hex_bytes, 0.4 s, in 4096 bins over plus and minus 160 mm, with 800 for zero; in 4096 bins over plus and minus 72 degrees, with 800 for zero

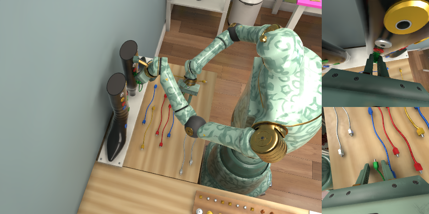R 141 1443 811, -18 82 -54, -95 0 32, 34. L -87 1239 845, -49 81 32, 56 1 83, 12. Base. Camera 1459, 1 88 48, 100 -2 0

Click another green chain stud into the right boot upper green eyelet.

802805804800800800FFC8457F5831800800800FFF800800800
